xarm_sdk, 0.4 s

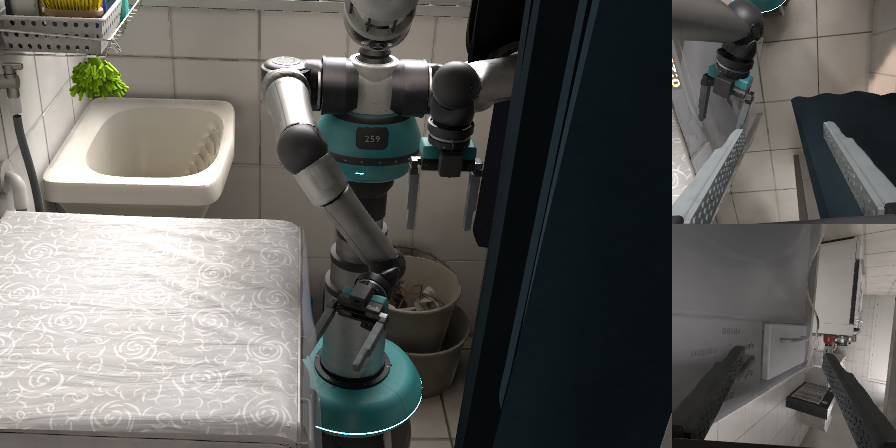R 540 -86 860, 86 -46 -24, 48 88 3, 80. L 481 75 1085, 0 0 -100, 0 100 0, 80. Camera 1589 -159 1700, -87 5 -49, 4 100 5
right.set_servo_cartesian([540.0, -86.3, 860.0, 173.4, 76.0, 145.2])
right.set_gripper_position(845)
left.set_servo_cartesian([480.5, 74.7, 1085.4, -179.9, 0.0, -180.0])
left.set_gripper_position(850)

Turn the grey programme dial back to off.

right.set_servo_cartesian([539.2, -89.1, 880.2, 174.4, 76.7, 145.7])
right.set_gripper_position(850)
left.set_servo_cartesian([480.1, 74.4, 1085.6, -180.0, 0.0, -180.0])
